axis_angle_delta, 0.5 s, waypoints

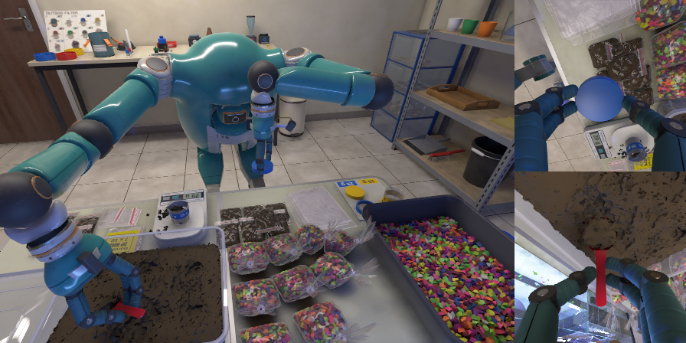R 728 -293 136, 17 32 -93, -81 58 6, 8, tips 0 -12 144, 12 13 147, -12 13 146. L 407 33 172, 0 0 -100, 92 -38 0, 53, tips 0 35 146, 12 -35 147, -12 -35 147. Base. Camera 1019 -131 576, -80 19 -56, 24 97 -1

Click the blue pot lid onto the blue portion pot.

right position: 0.2 0.4 1.6; rotation: -0.86 0.51 0.04 3.3; gripper: 0.0; thumb: 0.0 2.3 -1.3; index: 0.0 -1.8 -0.7; middle: 0.0 -2.2 -1.1
left position: 0.0 0.0 0.0; gripper: 3.8; thumb: 0.0 -1.5 -0.3; index: 0.0 1.1 -0.2; middle: 0.0 1.1 -0.2
base: 0.0 0.0 0.0
